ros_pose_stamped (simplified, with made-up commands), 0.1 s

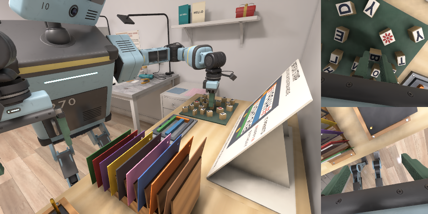R 406 -158 161, -1 0 -100, 0 -100 0, 110. L 410 526 48, 0 0 -100, 39 -92 0, 23. Base. Camera 785 -124 366, -70 59 -41, 67 74 -7
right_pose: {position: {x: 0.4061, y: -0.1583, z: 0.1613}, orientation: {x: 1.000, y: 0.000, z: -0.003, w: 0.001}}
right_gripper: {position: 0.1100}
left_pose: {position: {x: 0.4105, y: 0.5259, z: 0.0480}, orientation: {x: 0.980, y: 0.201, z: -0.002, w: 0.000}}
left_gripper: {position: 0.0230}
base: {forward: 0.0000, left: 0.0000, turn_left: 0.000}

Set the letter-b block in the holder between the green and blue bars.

right_pose: {position: {x: 0.4060, y: -0.1584, z: 0.1613}, orientation: {x: 1.000, y: 0.000, z: -0.003, w: 0.001}}
left_pose: {position: {x: 0.4089, y: 0.5046, z: 0.0761}, orientation: {x: 0.990, y: 0.143, z: -0.003, w: 0.000}}
left_gripper: {position: 0.0168}
